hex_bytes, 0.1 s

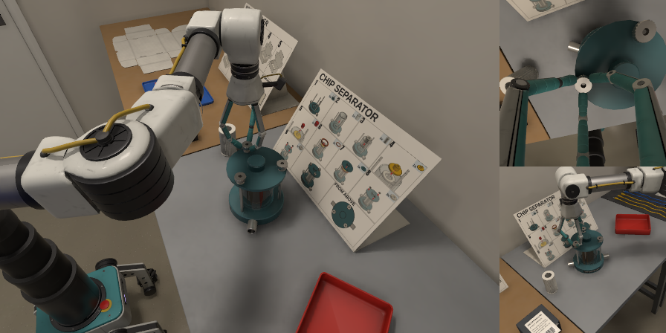R -15 531 596, 0 100 0, -36 0 -93, 22, tips 0 -17 199, 17 8 199, -14 9 198. Base. Camera 705, -1 72 70, 100 1 0

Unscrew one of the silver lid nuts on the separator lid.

8057FF7FF803800814F5D8007A982087283583379982B827800800800
